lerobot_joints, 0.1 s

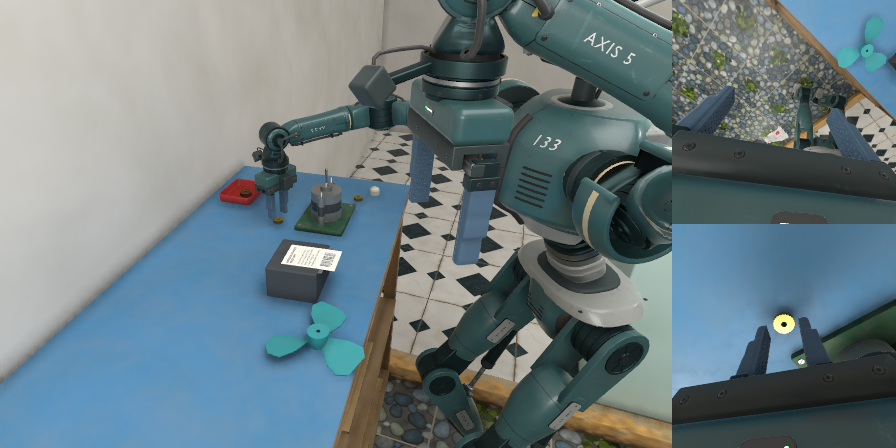R joints 79 49 -84 66 -96 85 -116, 555 -383 37, 0 0 -100, -74 -68 0, 35. L joints 146 48 -120 72 119 -114 20, 441 370 415, 1 0 -100, 0 -100 0, 110. Torso joints 380. Base. Camera 619 746 635, -17 -85 -49, -98 19 1
{"right_j1.pos": 78.5, "right_j2.pos": 49.3, "right_j3.pos": -83.7, "right_j4.pos": 66.5, "right_j5.pos": -96.0, "right_j6.pos": 84.7, "right_j7.pos": -115.5, "right_grip.pos": 32, "left_j1.pos": 146.0, "left_j2.pos": 48.0, "left_j3.pos": -120.5, "left_j4.pos": 72.0, "left_j5.pos": 119.5, "left_j6.pos": -113.8, "left_j7.pos": 20.3, "left_grip.pos": 100, "t1.pos": 379.9, "forward.pos": 0.0, "left.pos": 0.0, "turn_left.pos": 0.0}

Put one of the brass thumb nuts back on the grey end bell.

{"right_j1.pos": 76.9, "right_j2.pos": 48.8, "right_j3.pos": -84.0, "right_j4.pos": 65.8, "right_j5.pos": -96.4, "right_j6.pos": 82.9, "right_j7.pos": -115.6, "right_grip.pos": 32, "left_j1.pos": 146.1, "left_j2.pos": 48.0, "left_j3.pos": -120.5, "left_j4.pos": 72.1, "left_j5.pos": 119.5, "left_j6.pos": -113.8, "left_j7.pos": 20.4, "left_grip.pos": 100, "t1.pos": 379.9, "forward.pos": 0.1, "left.pos": 0.0, "turn_left.pos": 0.0}
